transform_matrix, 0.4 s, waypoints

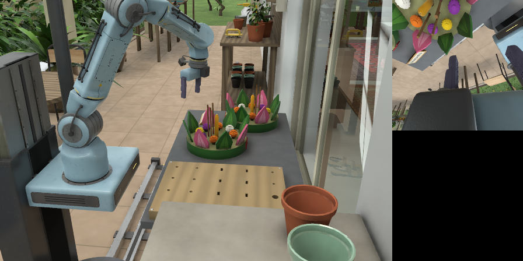R 404 270 215, -7 3 -100, -50 -87 1, 71. Base. Camera 576 -1049 629, -12 91 -40, 99 13 -1
matrix: 0.866 -0.496 -0.067 0.404 -0.495 -0.868 0.031 0.270 -0.074 0.006 -0.997 0.215; gripper: 0.071
base: 0.000 0.000 0.000

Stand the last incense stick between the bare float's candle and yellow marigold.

done
